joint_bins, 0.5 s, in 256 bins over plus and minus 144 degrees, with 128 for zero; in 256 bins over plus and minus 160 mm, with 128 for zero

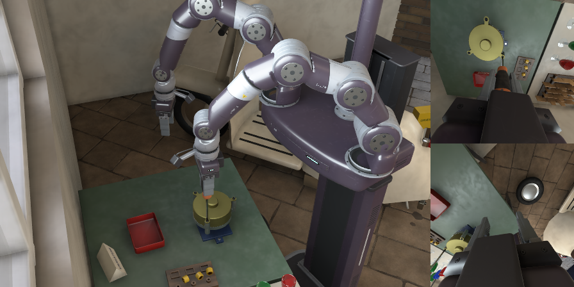R joints 41 31 23 103 0 23 0, 341 -431 202, 0 0 -100, -66 -75 0, 60. L joints -36 34 22 84 1 40 -164, 417 -72 243, 0 -1 -100, 34 94 -1, 30. Torso joints 839. Base. Camera 979 790 1246, -44 -64 -63, -83 56 0

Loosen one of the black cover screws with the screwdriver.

128 128 128 128 128 128 128 163 128 128 128 128 128 128 141 55 128 128 128 128
